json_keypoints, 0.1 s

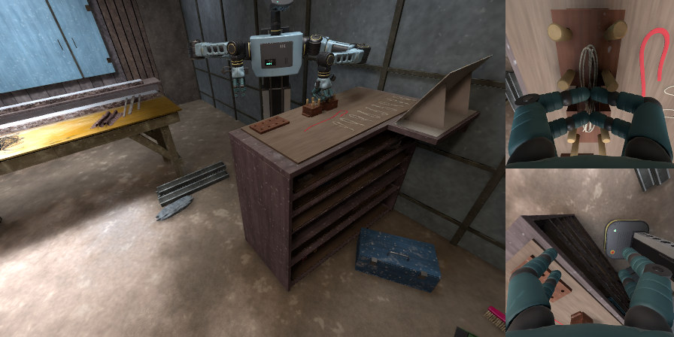R 399 -215 1028, 0 0 -100, -100 0 0, 89, tips 18 -53 131, 19 53 131, -19 53 131, -19 -53 131. L 398 232 941, 0 0 -100, 82 58 0, 0, tips 19 8 108, 19 -8 107, -19 -7 107, -19 7 108. Base. Camera 1682 -66 1403, -82 -8 -57, -4 100 -8
{"right": {"points": [398.7, -215.1, 1148.3, 453.2, -215.0, 1028.2, 343.9, -215.4, 1028.3], "thumb": [18.4, -52.8, 131.3], "index": [18.6, 52.8, 131.4], "middle": [-18.6, 52.8, 131.4], "ring": [-18.6, -52.8, 131.0]}, "left": {"points": [398.4, 232.4, 1060.9, 406.6, 238.2, 940.9, 390.2, 226.6, 940.9], "thumb": [18.6, 7.8, 107.8], "index": [18.6, -7.7, 107.0], "middle": [-18.6, -7.4, 107.5], "ring": [-18.6, 6.9, 107.6]}, "base": [0.0, 0.0, 0.000]}

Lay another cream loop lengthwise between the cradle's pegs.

{"right": {"points": [398.7, -215.1, 1148.2, 453.4, -215.0, 1028.1, 343.9, -215.4, 1028.2], "thumb": [18.4, -52.6, 131.3], "index": [18.6, 52.6, 131.2], "middle": [-18.6, 53.2, 131.4], "ring": [-18.6, -53.3, 131.4]}, "left": {"points": [398.2, 232.2, 1060.7, 419.7, 247.5, 940.7, 376.7, 217.0, 940.6], "thumb": [18.6, 24.4, 109.3], "index": [18.6, -25.6, 109.6], "middle": [-18.6, -26.1, 109.2], "ring": [-18.6, 26.1, 109.5]}, "base": [0.1, 0.0, 0.000]}
